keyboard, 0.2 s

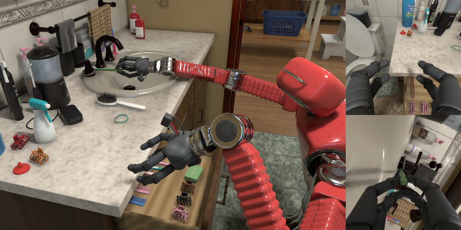R -256 507 1286, -98 8 20, -15 -91 -39, 6, tips 18 -11 146, 18 11 146, -18 5 145, -18 -4 145. L -74 455 537, -81 53 23, 27 0 96, 62, tips 18 39 147, 18 -39 147, -18 -39 147, -18 39 147. Camera 1392, 0 52 86, 100 1 0

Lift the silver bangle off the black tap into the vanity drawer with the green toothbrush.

R> a1 r1 s2 k6 j2 x6 index 0 0 -1
